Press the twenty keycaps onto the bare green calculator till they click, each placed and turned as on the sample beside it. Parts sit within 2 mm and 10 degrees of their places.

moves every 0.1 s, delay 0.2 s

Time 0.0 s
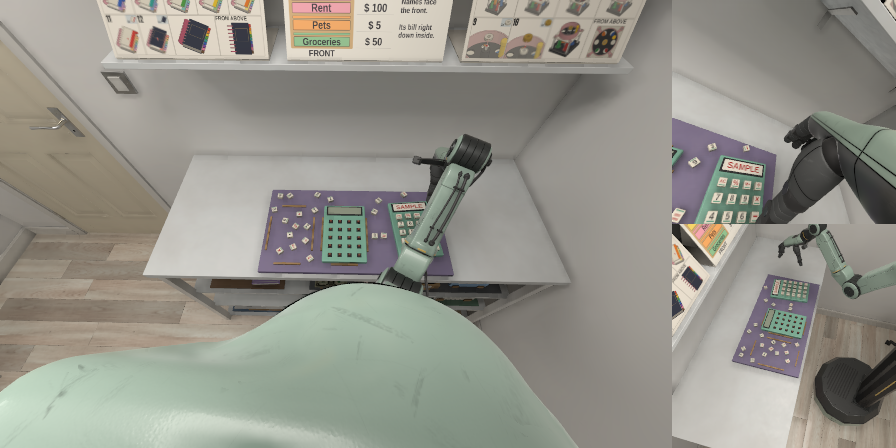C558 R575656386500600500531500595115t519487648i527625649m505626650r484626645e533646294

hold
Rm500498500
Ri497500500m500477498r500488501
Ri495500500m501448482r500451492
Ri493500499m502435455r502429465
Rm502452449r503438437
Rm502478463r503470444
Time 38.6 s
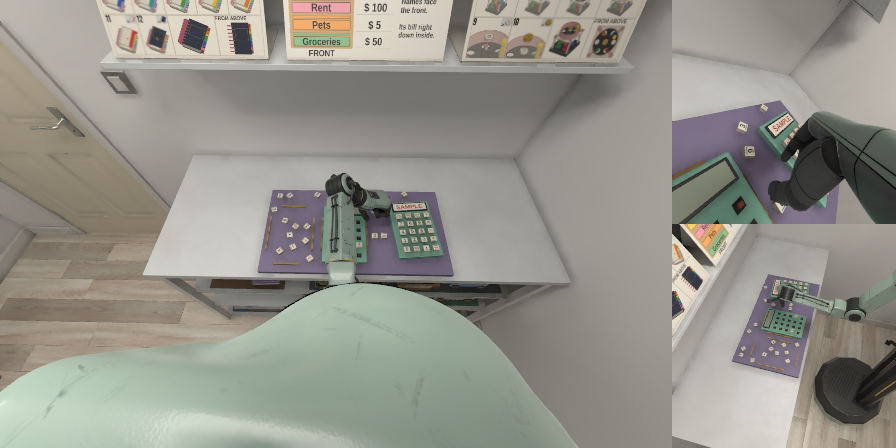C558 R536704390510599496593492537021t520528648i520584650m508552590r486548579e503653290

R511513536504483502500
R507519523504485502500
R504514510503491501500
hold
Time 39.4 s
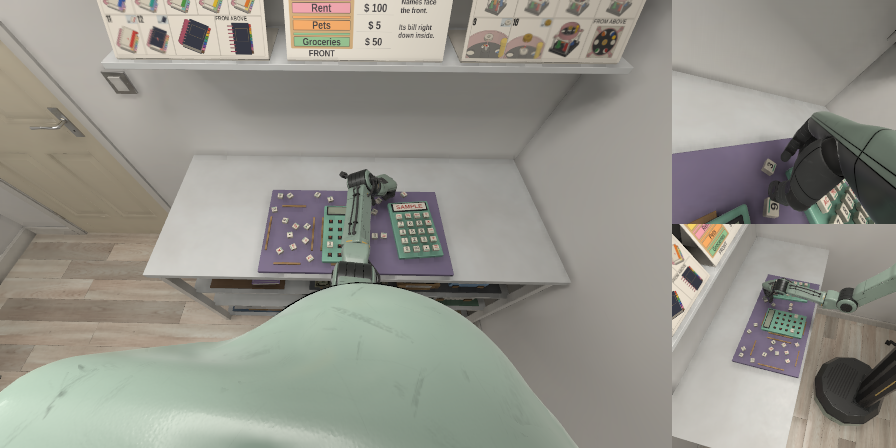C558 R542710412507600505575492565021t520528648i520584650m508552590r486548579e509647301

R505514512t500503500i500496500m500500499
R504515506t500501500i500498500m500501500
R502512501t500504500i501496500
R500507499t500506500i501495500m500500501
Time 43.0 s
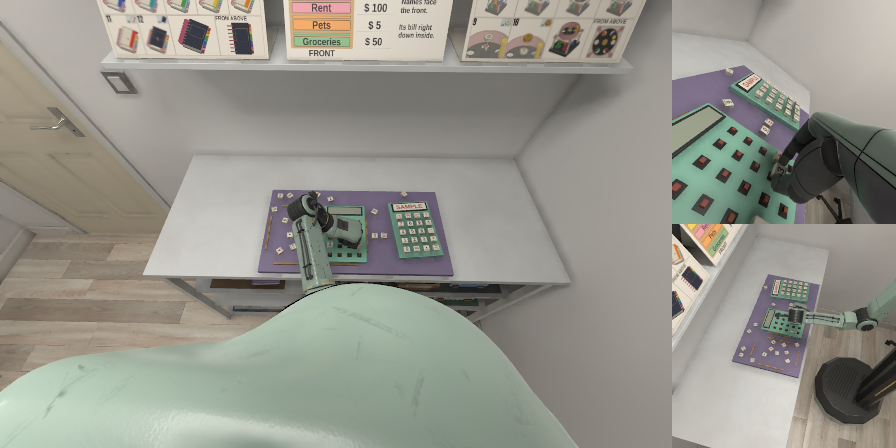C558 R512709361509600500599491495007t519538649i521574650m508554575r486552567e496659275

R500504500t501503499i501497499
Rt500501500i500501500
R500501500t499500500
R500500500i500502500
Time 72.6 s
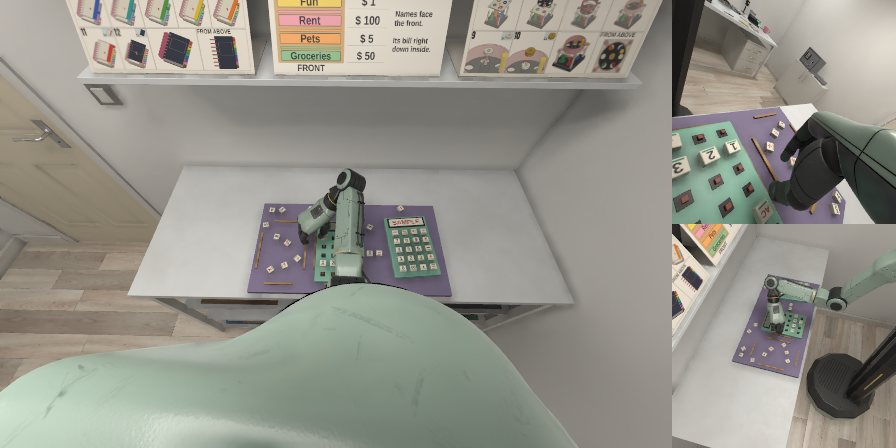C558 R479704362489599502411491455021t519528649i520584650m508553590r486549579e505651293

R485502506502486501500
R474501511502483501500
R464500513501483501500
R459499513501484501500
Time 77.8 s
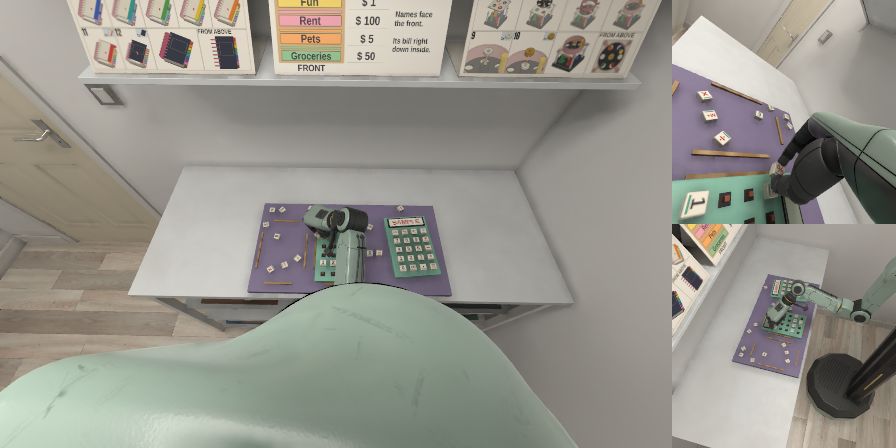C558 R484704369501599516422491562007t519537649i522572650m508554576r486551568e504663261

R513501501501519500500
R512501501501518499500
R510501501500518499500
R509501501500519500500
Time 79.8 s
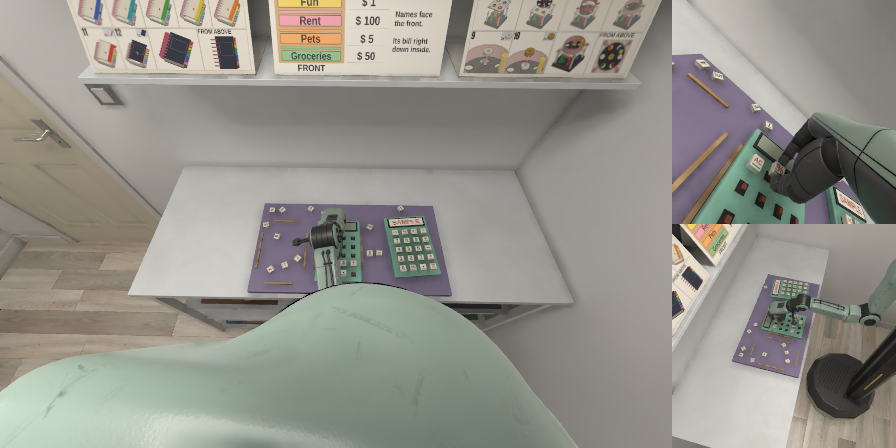C558 R497708370515599508506491599008t521537649i521574650m508554576r486552568e502664251

R500504500t500501500i500498500m500500501
Rt500500501i500501500m500500499
R500499499t500499500m500500499
R500498499i500501500
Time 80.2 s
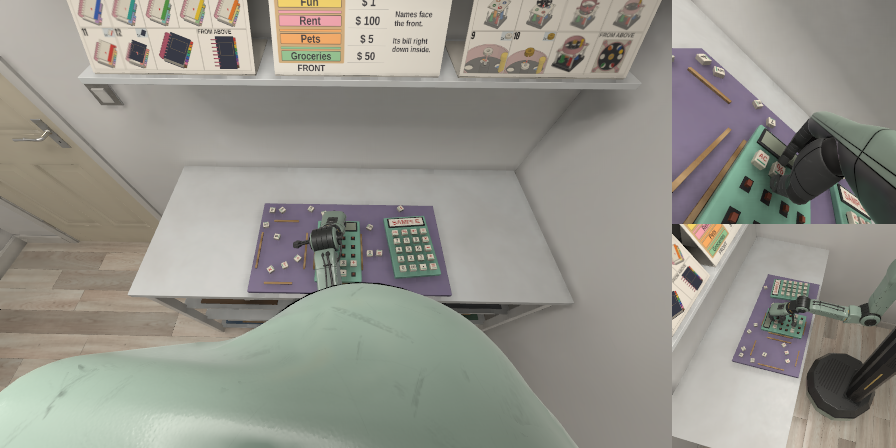C558 R498712370515599508507491599008t521536649i521574651m508554577r486552568e502664250

R500498499t500499500i500501500
R500497499t500497500i499503500
R500492501t500494500i499506500m500499503r500499503
R500487505i499507499m500500505r500497507
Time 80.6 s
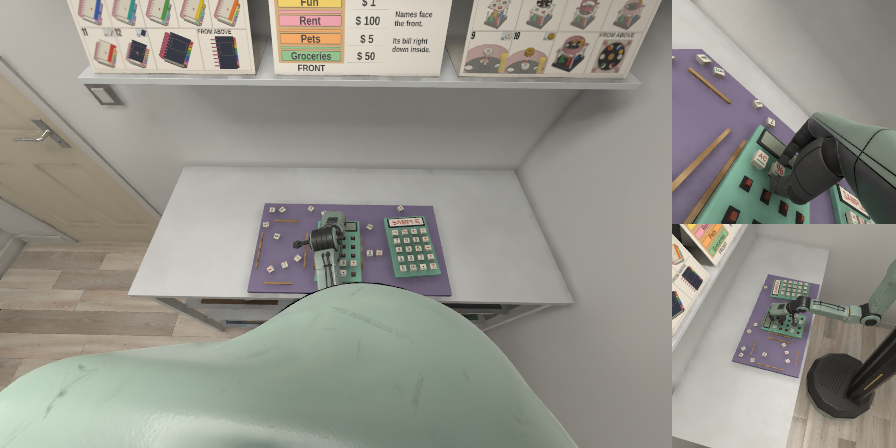C558 R498711370515599508507491599010t520535649i521576651m508554576r486552568e502664250

R501491514t499496499m500497507r500497508
R502499520i500502500m500499508r500498507
R501506515t499500500m499501505r500500505
R500509506m499501505r500500503
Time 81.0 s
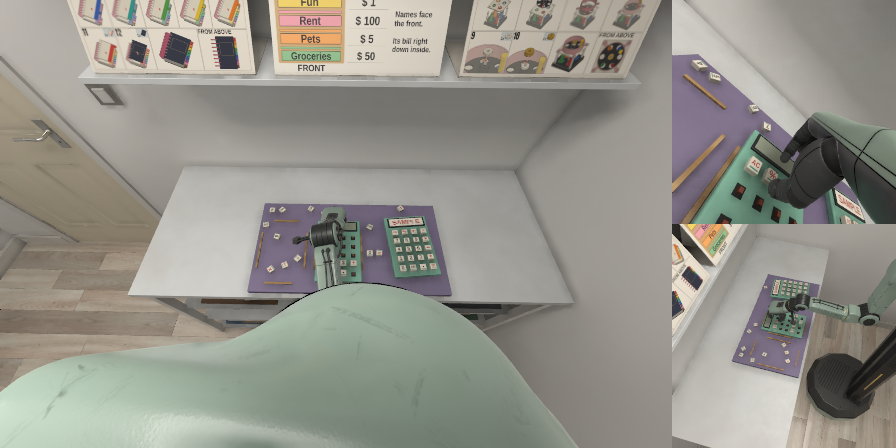C558 R498707373515599508507491599019t520530649i520582650m508553581r487549574e502664253

R501503502r500500502
R501500502t501502500m500500503
R501503503t501502500m500500502
R500508501
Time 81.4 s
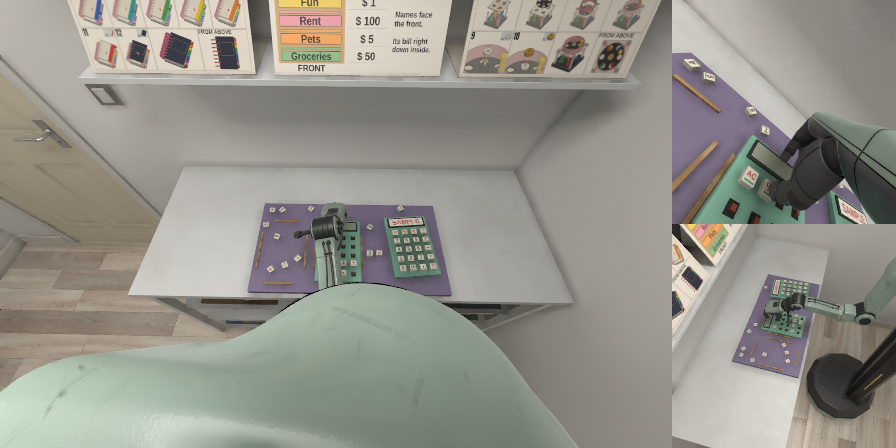C558 R498708377515599507507492599020t519528649i520583651m508552587r487548579e502663258

R500508499
R501508499
Rt502501500
R501508500
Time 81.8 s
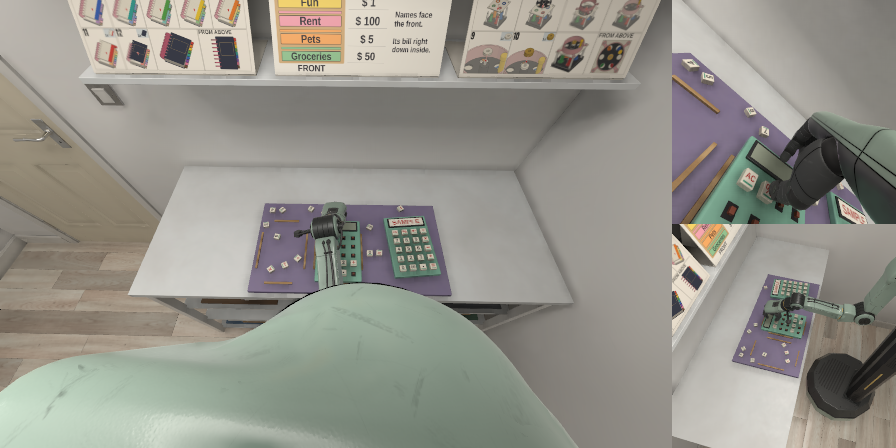C558 R498709378515599507507492599019t518529649i520583651m508552589r487548580e502663259

R501507500
R501500500
R500493500501499500500t503500500i500500499
R493489504501492501500t501499500
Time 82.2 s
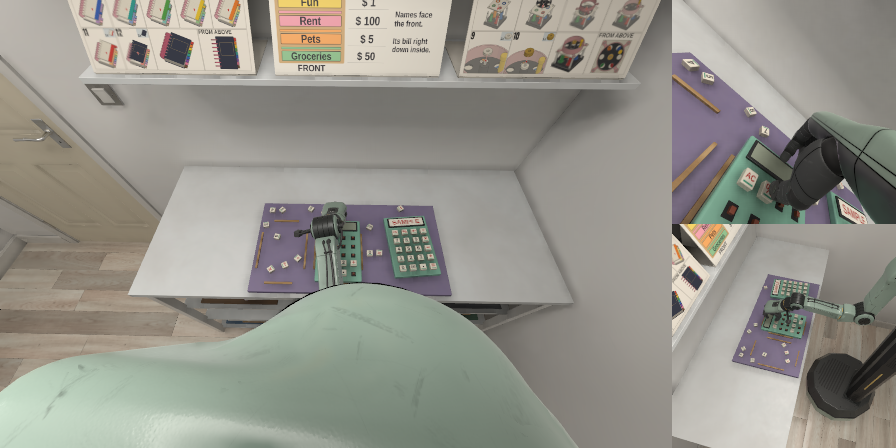C558 R498709378514599507507492599019t518529649i520583651m508552589r487548580e501663259

R484489508501485503500
R471493515500482503500t499499500
R460495522500481503500
R454497525500481504500
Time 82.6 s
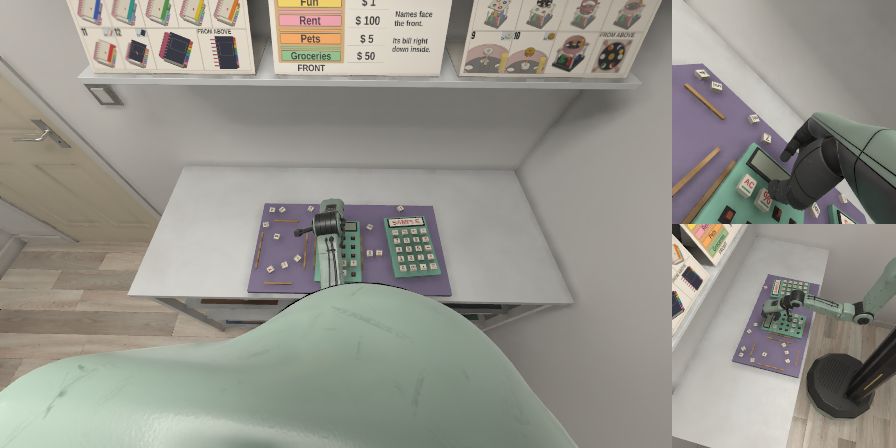C558 R496706379513599509499492600019t521529649i520583650m508552589r487548580e502663259

R454499524499482504500
R454499524499482503500
R454500524499481503500
R454501524499481504500
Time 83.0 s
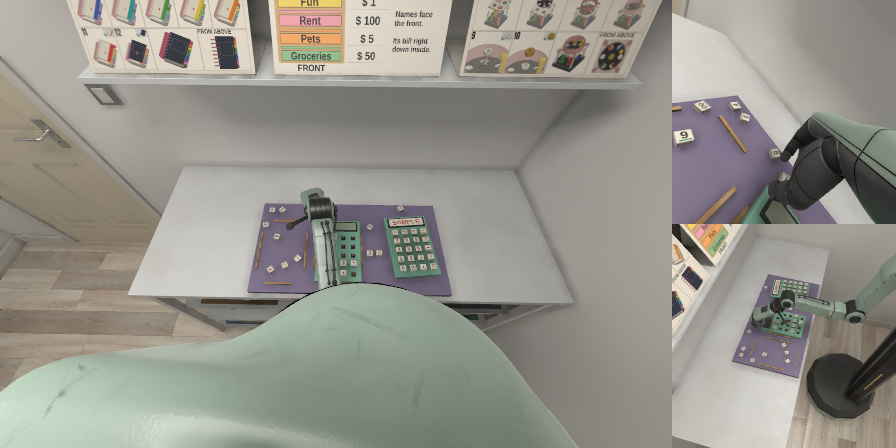C558 R475704389505599510468492594020t520529649i520583650m508552589r487548580e499660272

R456504523499482504500
R466512518498482504500
R479520512498483503500
R490514506499489502500
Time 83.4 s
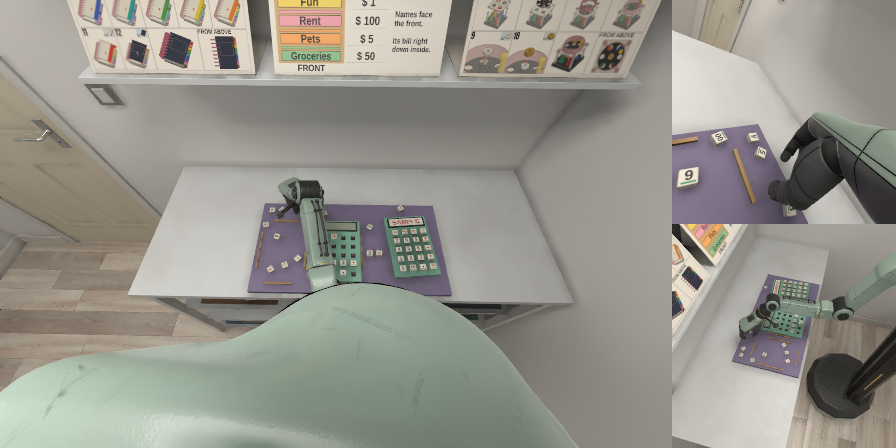C558 R455705400498600509443492582020t520529649i520583650m508552589r487548580e494653289

R498505501
hold
R500500499
hold
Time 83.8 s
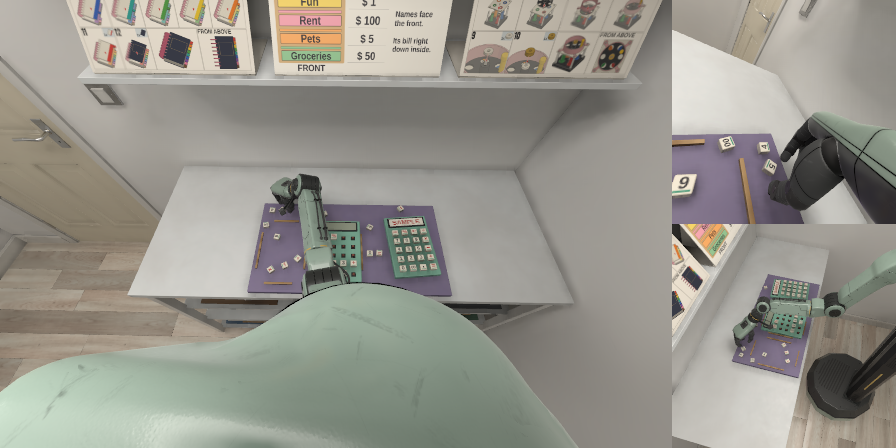C558 R449711403494600506430492571020t520529649i520583650m508552589r487548580e493648297

hold
hold
R500500501
hold
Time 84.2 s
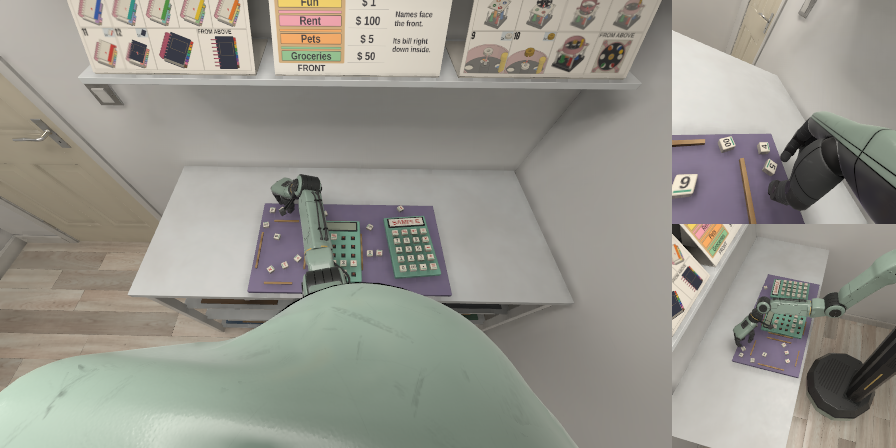C558 R449711403494600506430492571020t520529649i520583650m508552589r487548580e493649297

hold
hold
R493505501
R486510503501500500500t500501500
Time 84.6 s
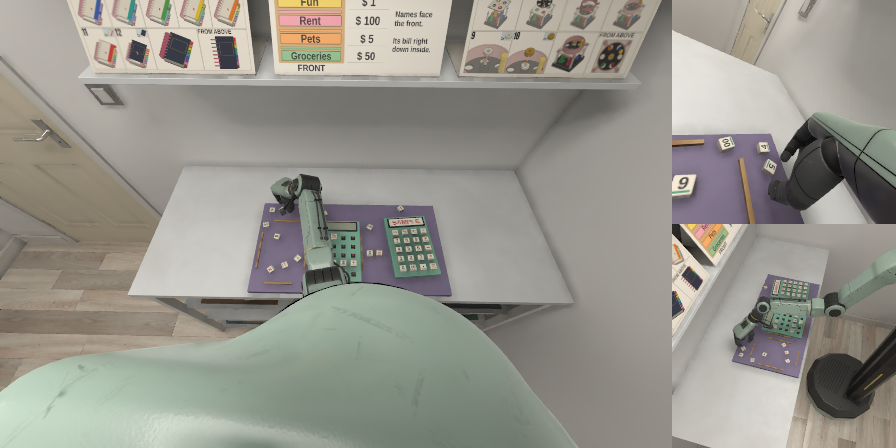C558 R449711403494600506430492571020t520529649i520583650m508552589r487548580e493648298

R489514504t500503500i500499500
R495515503t500507499i500495499m500500497r500500497
R498512501t500502500i500499500m500500501r500500501
R500508500t500504500i500497500m500500501r500500501
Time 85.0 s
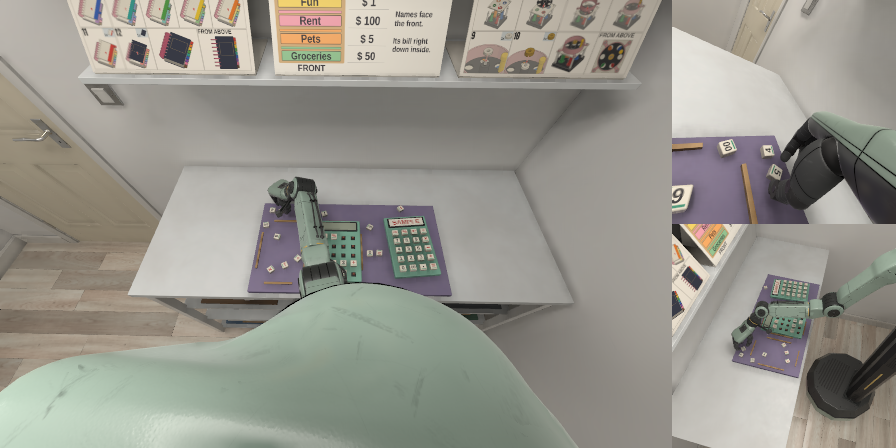C558 R445716405494600506430491571018t520530649i520583650m508552589r487548580e491647300

R500504499i500495501
Ri500491501
Rt499504500i500497500
R500502500i501496500
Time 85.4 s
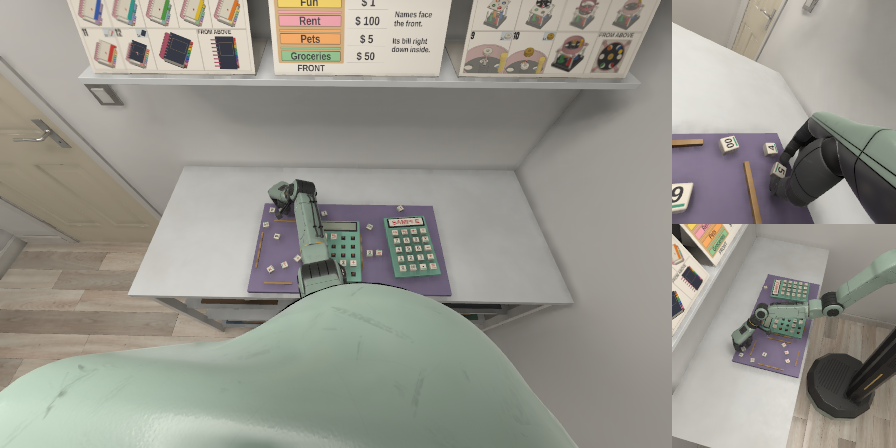C558 R444718405494600507430491571012t520534649i521578650m508552589r487548580e490646301

R500498500t500505500
R500492500t500506500i500497500
R500479500t500503499i500496499r500500499
R501471499500499501500t501508498i501490497m500500497r500500497
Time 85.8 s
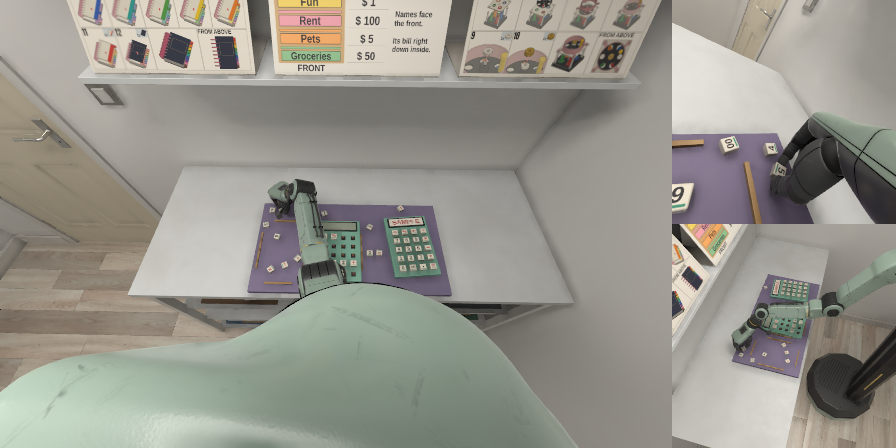C558 R445717405494600507430491571008t519536649i521575651m508552590r487548580e491646301

R505473495500495500500t501512496i502486495m500499496r500500496
R511481489499490500500i502488496
R522489480499488500500t501513496i502487496m500500496r500500496
R532495471499488500500t501515496i502487496m500500496
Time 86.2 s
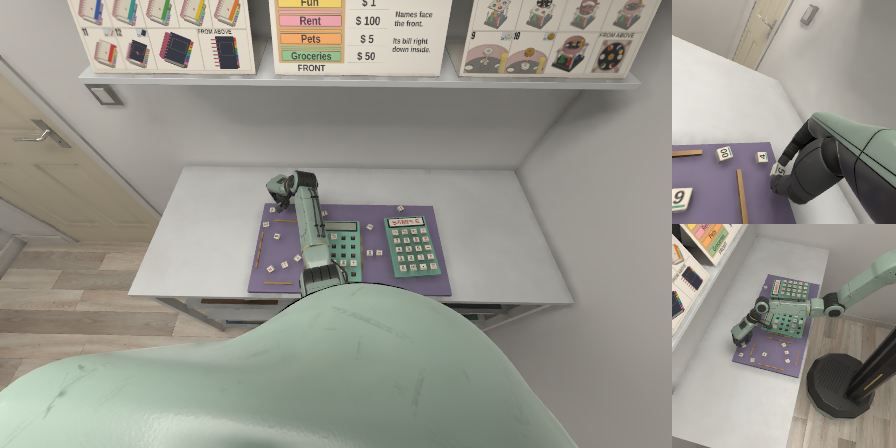C558 R446706403494600507427491567007t520537649i521573650m508552587r487548577e492648299

R536497465500488500500m500500496r500500497
R537497463499488500500t502515496m500500496r500501497
R537499463499488500500m500500496r500501497
R537500464499488500500
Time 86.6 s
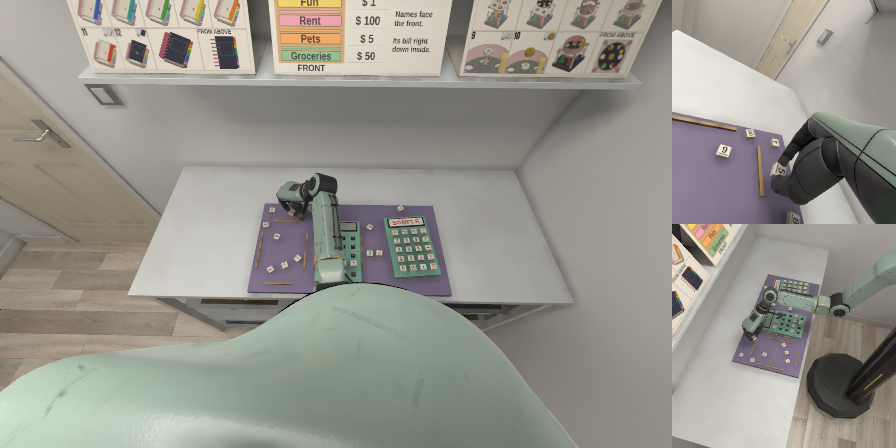C558 R459703390492600506416490553006t519537649i521573650m508552582r487549573e498653291

R537501464498487500500m500500496r500501497
R537502464498487500500
R537503464499488500500
R537503463499488500500m500502499r500501498
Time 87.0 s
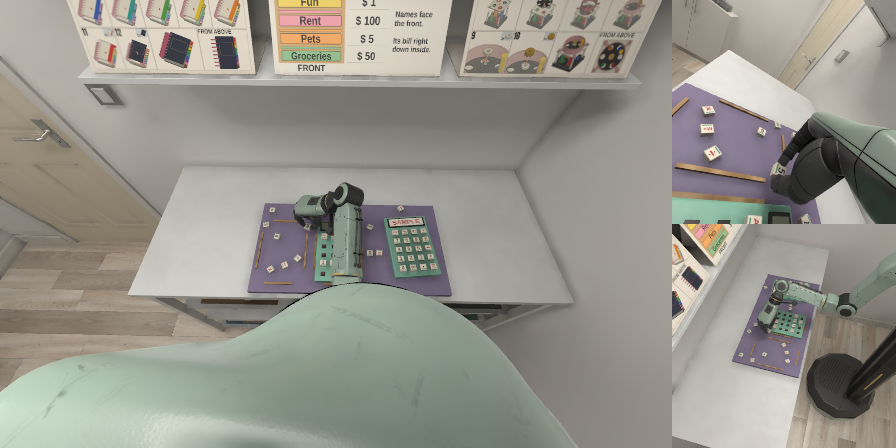C558 R475703374491600505407490536006t519537649i521573650m508552578r486550569e505657281

R536503464498488499500
R534505467498487499500
R525509476499487500500
R515511485499489500500
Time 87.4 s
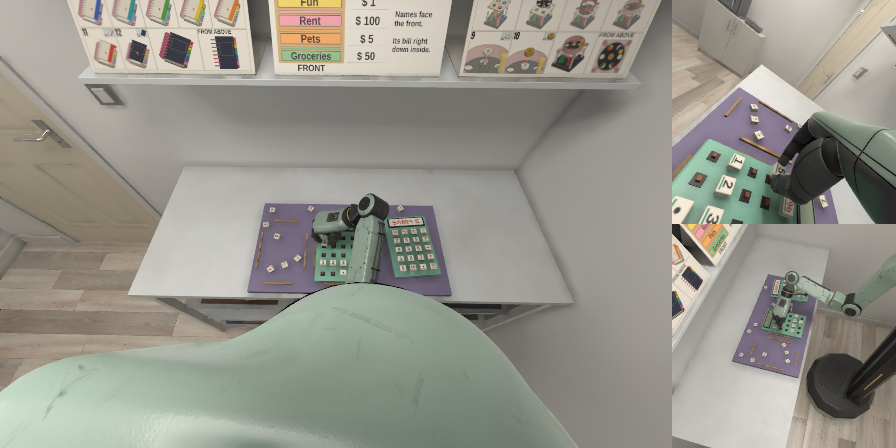C558 R491704358491600503402490519007t519537649i521573650m508554576r486551567e509660273

R507508494498493499500
hold
R500500500
hold
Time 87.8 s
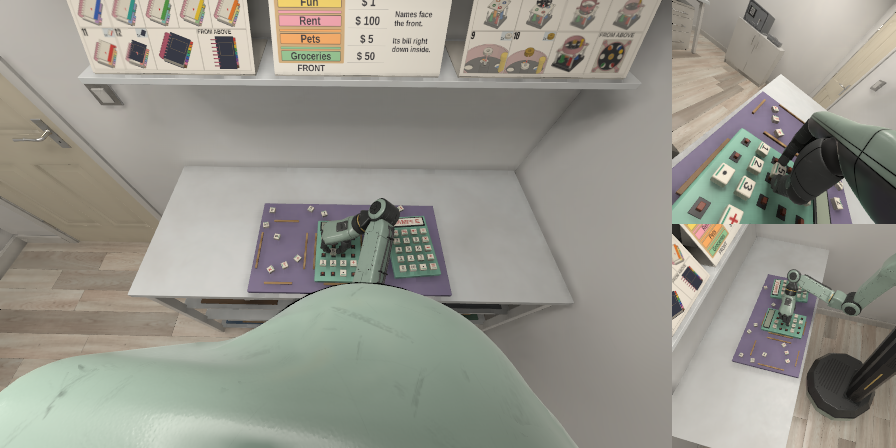C558 R497708352490600501401490506007t519537649i521573650m508554576r486551567e510660272

hold
hold
R500505500500499500500
R500509499500498499500
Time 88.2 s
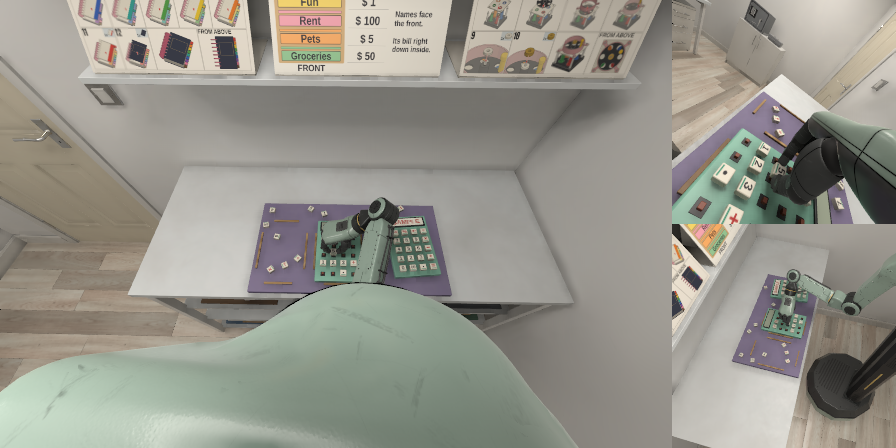C558 R497708352491600500401491506007t519537649i521573650m508554576r486551567e511660273

R500509499
R500507500t502511497i502490497
Rt501504499i501496499
Rt500499500i500501500
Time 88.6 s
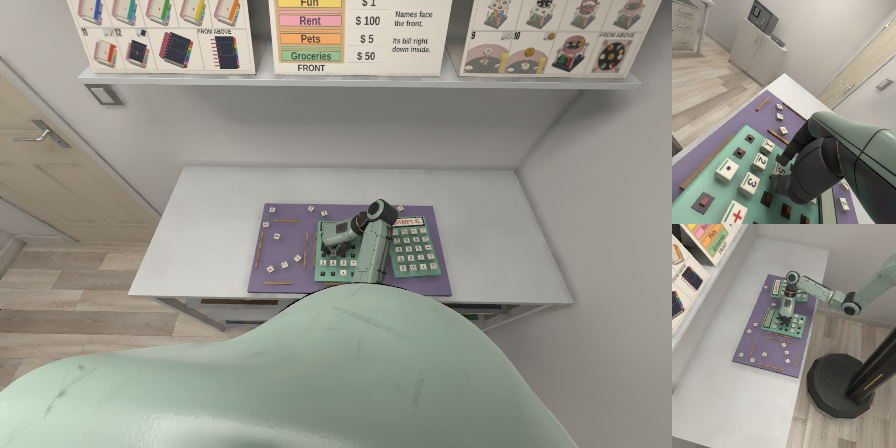C558 R497711352492600500400492504007t519537649i521573650m508554576r486551567e511660273

R501499500
Rt500499500i499501500
R501498500t500499500
R501496500t500497500i499502500
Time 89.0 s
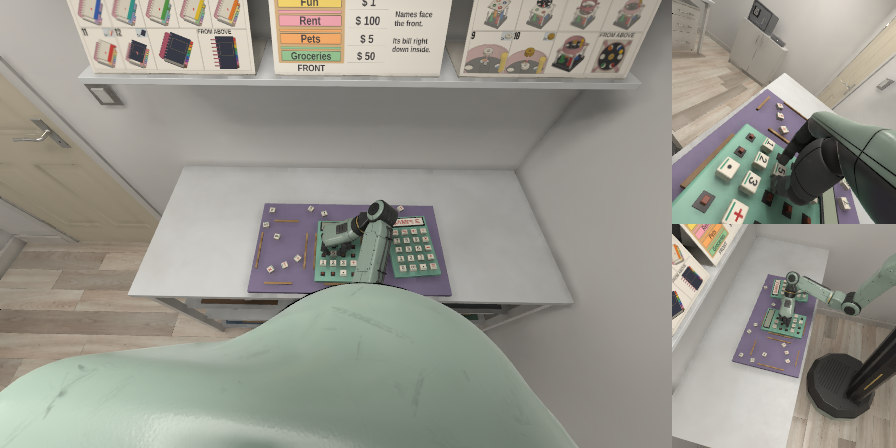C558 R497711352492600500400492504010t519536649i521575650m508554576r486551567e511660273

R499491500t500493500i499507500m500499503r500499504
R495488500i499507500m500499504r500497507
R486492502t500497500m500499509r500497508
R480499504m500500505r500499507
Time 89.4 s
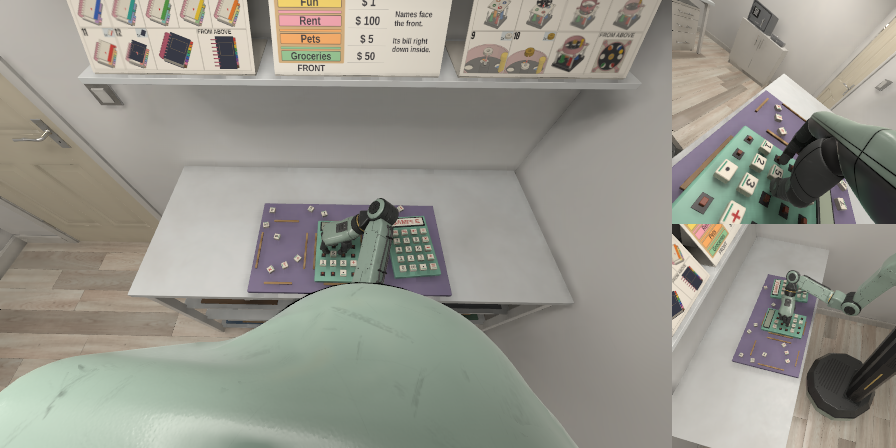C558 R497709352492600500400492504014t519533649i520577650m508554577r486551568e511660273

R486506503m500500503r500500506
R495509501m500500503
R498503500
R497499500
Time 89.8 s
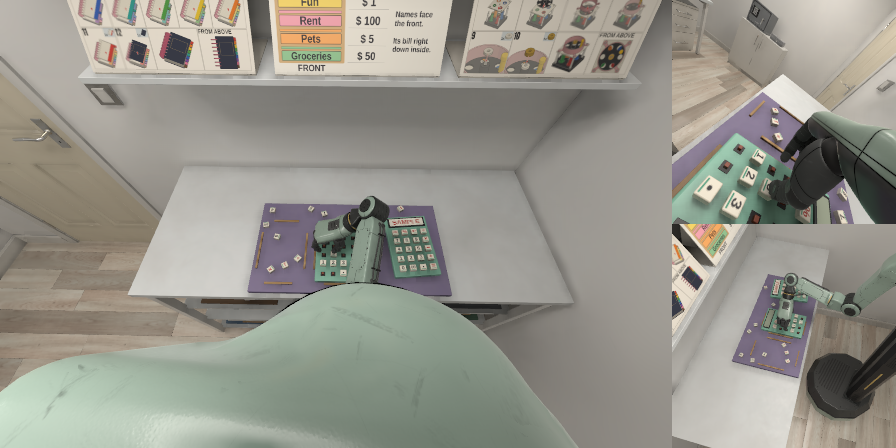C558 R491709354492600500400492504019t519529649i520583650m508553584r487548578e509660273

R497503500m500500503
R498507500
R500508499m500500503
R500508499500500501500
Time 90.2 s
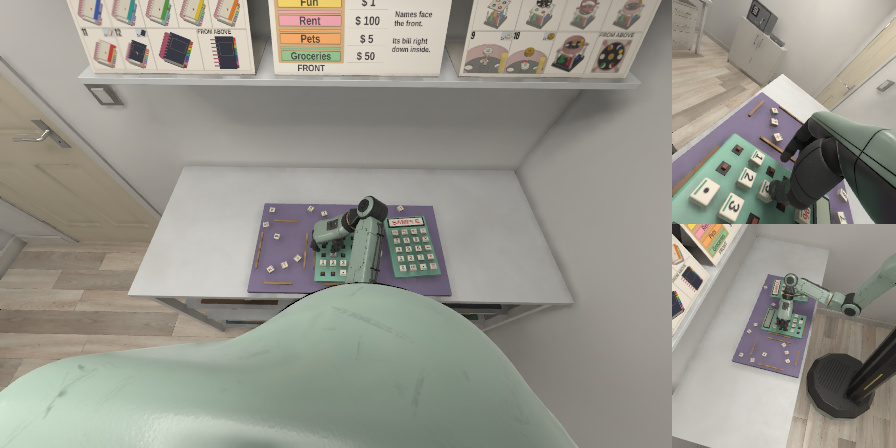C558 R490709354492600500400492504019t519529649i520583650m508552587r487548579e509660273

hold
Rt501500501
R499506499
R499499499t501499501
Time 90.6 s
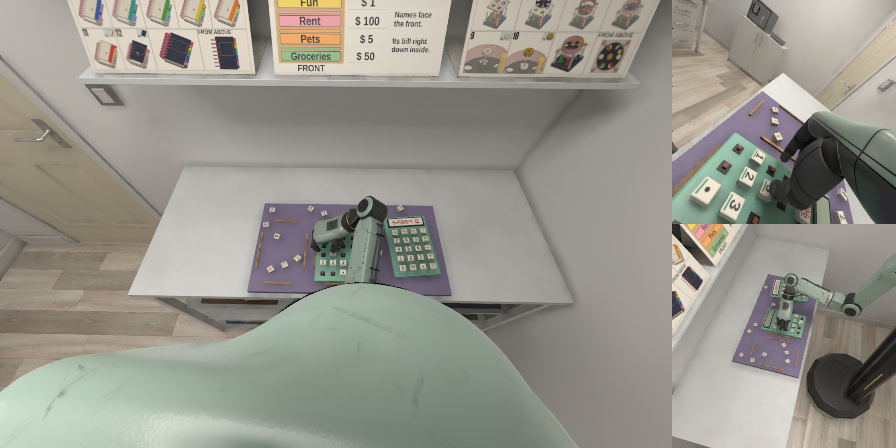C558 R490709354493600501400493504018t519530648i520583650m508552589r487548579e508660274

R498493499500501502500t501498500i500501499
R494489498500508502500i500501500
R488490495500515501500t500499500
R477493490500518500500
